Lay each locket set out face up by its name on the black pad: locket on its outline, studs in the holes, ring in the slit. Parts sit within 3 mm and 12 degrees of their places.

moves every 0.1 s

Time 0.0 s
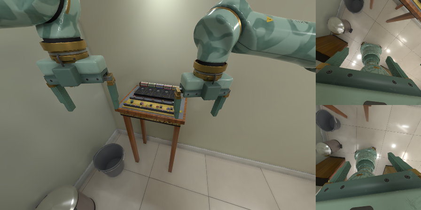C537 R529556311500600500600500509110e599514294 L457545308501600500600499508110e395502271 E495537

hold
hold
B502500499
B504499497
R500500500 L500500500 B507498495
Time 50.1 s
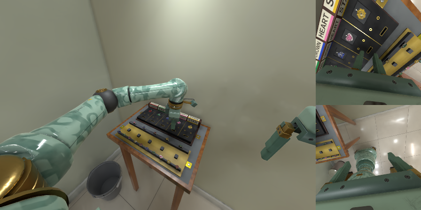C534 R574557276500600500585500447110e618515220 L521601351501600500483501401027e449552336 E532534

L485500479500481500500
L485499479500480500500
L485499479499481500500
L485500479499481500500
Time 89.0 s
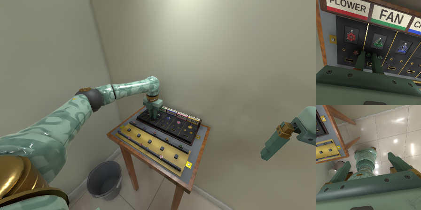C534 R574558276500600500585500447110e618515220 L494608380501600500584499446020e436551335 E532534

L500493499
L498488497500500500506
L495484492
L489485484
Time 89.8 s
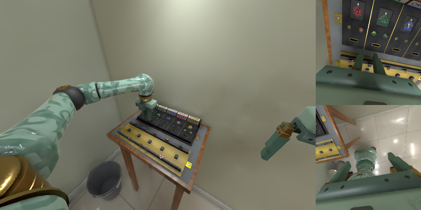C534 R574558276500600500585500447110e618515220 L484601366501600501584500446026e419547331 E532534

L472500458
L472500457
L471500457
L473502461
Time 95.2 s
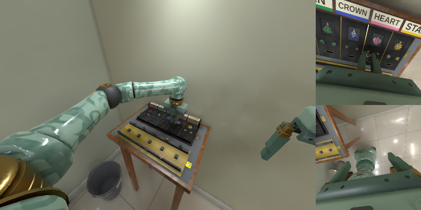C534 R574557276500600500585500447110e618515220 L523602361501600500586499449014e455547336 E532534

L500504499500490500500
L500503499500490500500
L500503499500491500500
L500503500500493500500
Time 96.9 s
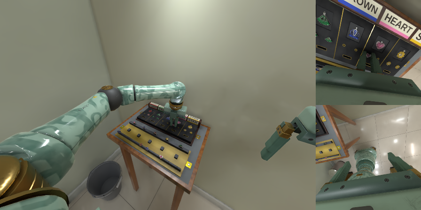C534 R574557276500600500585500447110e618515220 L524608361501600500593499464014e455549336 E532534

L499500500500500500504
hold
L500499499
hold
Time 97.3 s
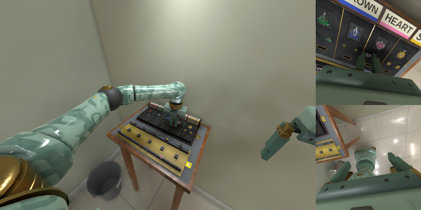C534 R574558276500600500585500447110e618515220 L524608361501600500593499464018e455549336 E532534

L500495499
L499490499500500500508
L495485495
L490484489500502500500
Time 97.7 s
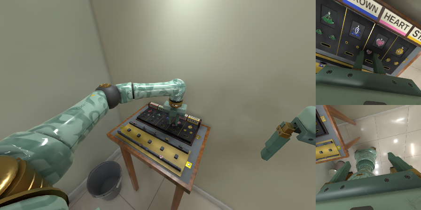C534 R574558276500600500585500447110e618515220 L522603359501600500593499464026e454547336 E532534

L482488481500504500500
L475494473500505500500
L470498467500505500500
L466499463500505500500
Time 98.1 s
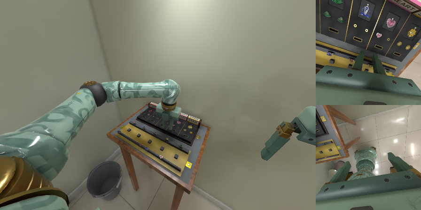C534 R574558276500600500585500447110e618515220 L512601348501600501590499457026e441545336 E532534

L465500462499505500500
L465500462499505500500
L465500462499505501500
L466500463499505501500
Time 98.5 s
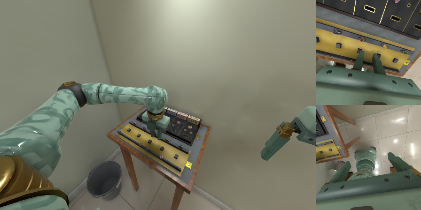C534 R574558276500600500585500447110e618515220 L497601332501600501587499450026e426544333 E532534

L470503467499504501500
L477505474499504500500
L486507485
L494508493500502501500
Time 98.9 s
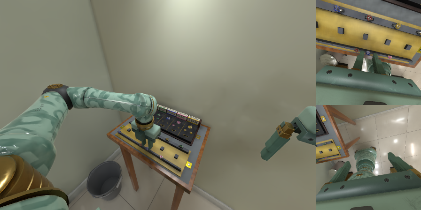C534 R574557276500600500585500447110e618515220 L489604323501600500584499446026e416545330 E532534

L498506498500501501500
hold
hold
hold
hold
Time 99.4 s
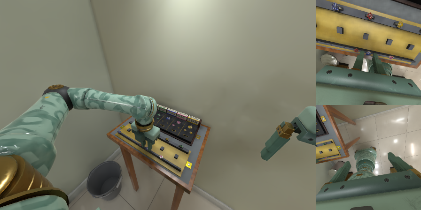C534 R574557276500600500585500447110e618515220 L489605323500600500584500446026e416545330 E532534

L500503500
L500506499
L500507499
L500506500
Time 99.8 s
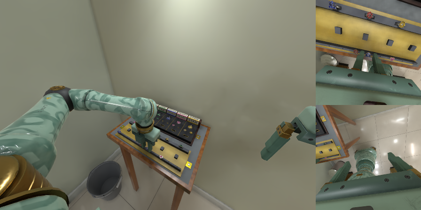C534 R574557276500600500585500447110e618515220 L489607323500600500584500446026e416546330 E532534

L500504500
L500502499
hold
hold
L500500500500500500484
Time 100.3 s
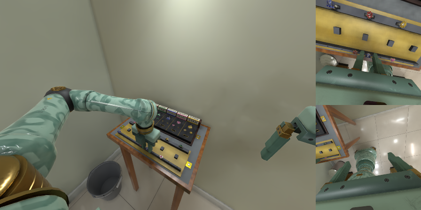C534 R574557276500600500585500447110e618515220 L489608323501600500584500446025e417547330 E532534

hold
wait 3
L499500499500500500490
hold
hold
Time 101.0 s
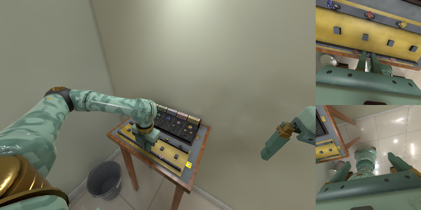C534 R574557276500600500585500447110e618515220 L489608323501600500584500446014e416547330 E532534

L500500500
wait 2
L500494500
L500487501
L504481505
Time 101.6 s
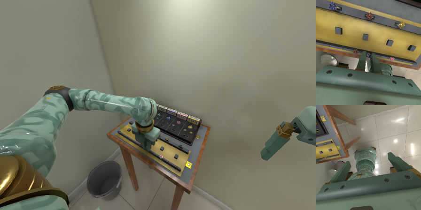C534 R574557276500600500585500447110e618515220 L489606323500600500584500446014e416546330 E532534

L508481512
L515487524
L521494534
L526498541
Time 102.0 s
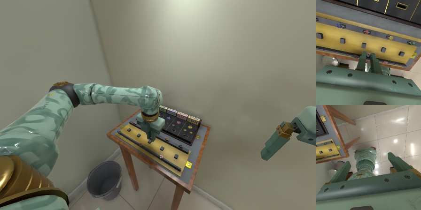C534 R574557276500600500585500447110e618515220 L495600333500600500584500446014e422543332 E532534

L528499545
L530500547
L530500547
L527500543
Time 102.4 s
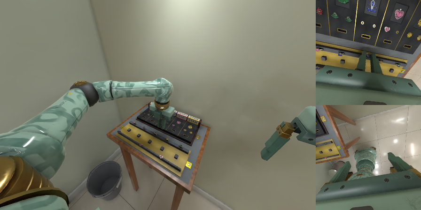C534 R574557276500600500585500447110e618515220 L507600352500600499584499446014e436544335 E532534

L523500538
L517502528
L512504520
L506504511
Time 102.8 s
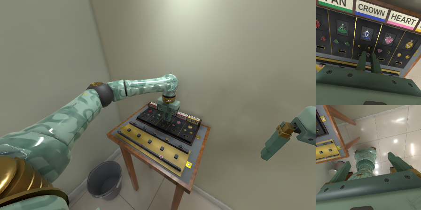C534 R574557276500600500585500447110e618515220 L515601365500600499584499446014e448546336 E532534

L502503503
L500502500
hold
hold
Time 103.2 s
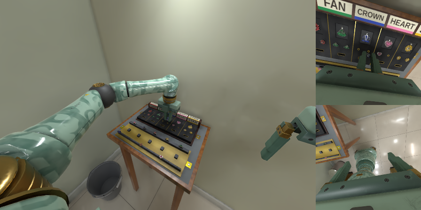C534 R574557276500600500585500447110e618515220 L516602366501600500584499446014e449546336 E532534

hold
hold
L500504499
L500509500
L500509500
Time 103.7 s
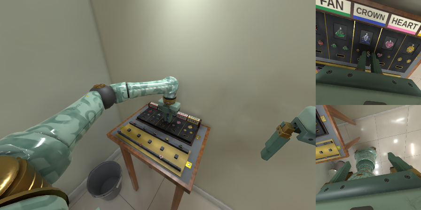C534 R574558276500600500585500447110e618515220 L516604366500600500584500446014e449548336 E532534

L500506500
L500503499
L499503499
L499504500
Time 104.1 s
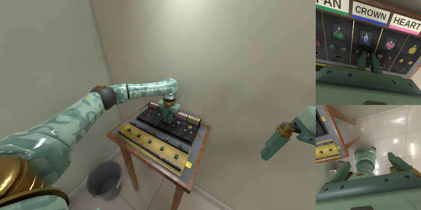C534 R574557276500600500585500447110e618515220 L516606366501600500584499446014e449549336 E532534

L499505500
L500504500
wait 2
L500500499
hold
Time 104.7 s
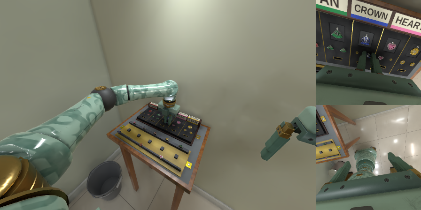C534 R574557276500600500585500447110e618515220 L516608366501600500584500446014e449550336 E532534

hold
L499499500500500500510
L499499500500500500504
hold
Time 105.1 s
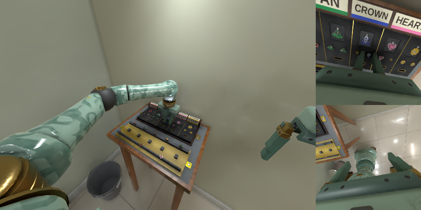C534 R574557276500600500585500447110e618515220 L515608366501600500584499446018e449550336 E532534

L500495499
L499490499500500500508
L496485495
L490484489
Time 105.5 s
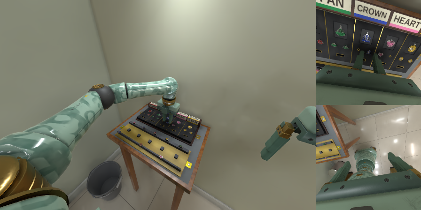C534 R574558276500600500585500447110e618515220 L514603364501600500584499446026e448548336 E532534

L483488480
L475494473
L470498467
L466499464
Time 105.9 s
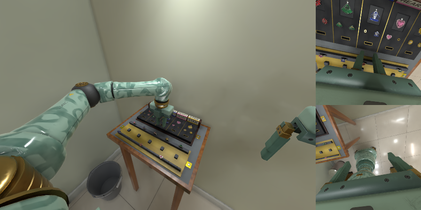C534 R574558276500600500585500447110e618515220 L504601353501600501584500446026e435545335 E532534

L465500462
L465500461
L465500461
L467500463
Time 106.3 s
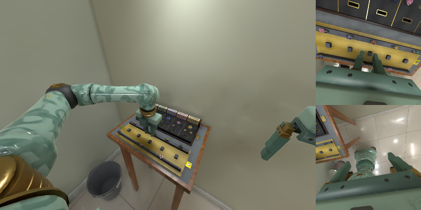C534 R574558276500600500585500447110e618515220 L489601337501600501584500446026e418544330 E532534

L471503467
L477506475
L486508485
L494508493
